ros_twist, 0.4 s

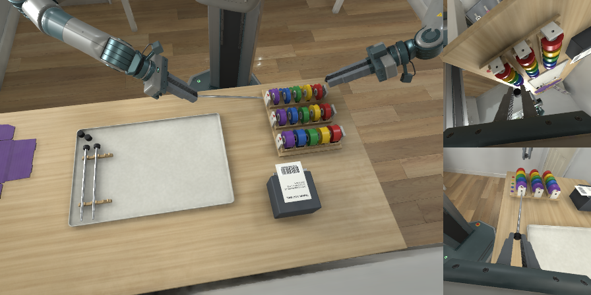R 461 5 70, -23 66 -71, 94 33 0, 18. L 309 427 126, 29 -78 -56, 95 14 29, 19. Base. Camera 948 240 786, -42 -11 -90, -29 96 2

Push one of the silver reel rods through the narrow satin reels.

right_twist: {linear: {x: 0.000, y: 0.000, z: 0.000}, angular: {x: 0.00, y: 0.00, z: 0.00}}
right_gripper: {position: 0.000}
left_twist: {linear: {x: -0.076, y: 0.087, z: -0.085}, angular: {x: 0.21, y: 0.56, z: 0.53}}
left_gripper: {position: 0.000}
cmd_vel: {linear: {x: 0.000, y: 0.000}, angular: {z: 0.000}}
